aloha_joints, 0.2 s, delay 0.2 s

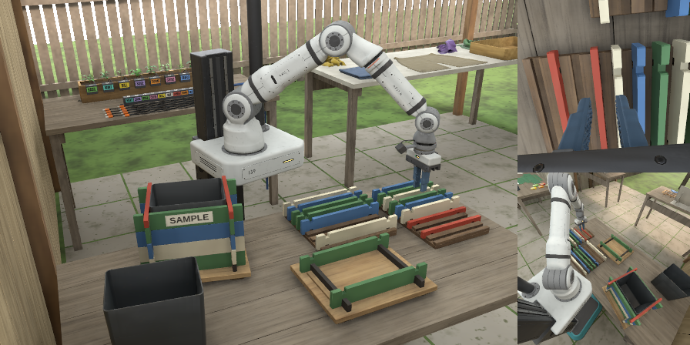R joints -36 49 86 0 45 137, 556 361 158, 0 0 -100, -98 18 0, 23. Torso joints 597. Base. Camera 1488 -856 880, -77 49 -41, 55 83 -3
[-0.631, 0.860, 1.506, -0.003, 0.777, 2.388, 0.21, 0.597, 0.000, 0.000, 0.000]

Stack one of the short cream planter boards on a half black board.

[-0.725, 0.938, 1.322, -0.001, 0.882, 2.481, 0.21, 0.597, 0.000, 0.000, 0.000]
